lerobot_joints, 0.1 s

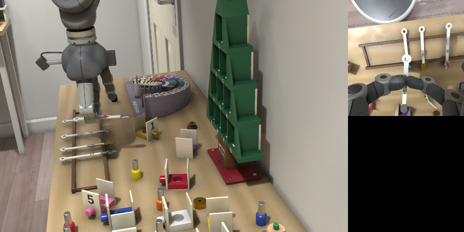R joints 1 30 -21 125 17 33 -99, 469 -145 112, 1 1 -100, 66 75 2, 1, tips 0 -14 158, 30 109 169, 0 10 160, -30 114 166. Torso joints 816. Camera -6 -944 513, 61 68 -41, 72 -69 -6
{"j1.pos": 1.2, "j2.pos": 30.3, "j3.pos": -21.4, "j4.pos": 124.9, "j5.pos": 16.9, "j6.pos": 32.8, "j7.pos": -99.3, "grip.pos": 1, "thumb_x.pos": 0.0, "thumb_y.pos": -13.6, "thumb_z.pos": 157.9, "index_x.pos": 30.3, "index_y.pos": 108.7, "index_z.pos": 168.9, "middle_x.pos": 0.0, "middle_y.pos": 10.5, "middle_z.pos": 160.2, "ring_x.pos": -30.3, "ring_y.pos": 113.6, "ring_z.pos": 165.5, "t1.pos": 816.2}

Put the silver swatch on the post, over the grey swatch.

{"j1.pos": -5.5, "j2.pos": 34.5, "j3.pos": -23.1, "j4.pos": 117.3, "j5.pos": 16.2, "j6.pos": 37.9, "j7.pos": -88.4, "grip.pos": 0, "thumb_x.pos": 0.0, "thumb_y.pos": -11.3, "thumb_z.pos": 156.2, "index_x.pos": 30.3, "index_y.pos": 106.6, "index_z.pos": 170.2, "middle_x.pos": 0.0, "middle_y.pos": 6.4, "middle_z.pos": 158.2, "ring_x.pos": -30.3, "ring_y.pos": 105.7, "ring_z.pos": 170.4, "t1.pos": 816.3}
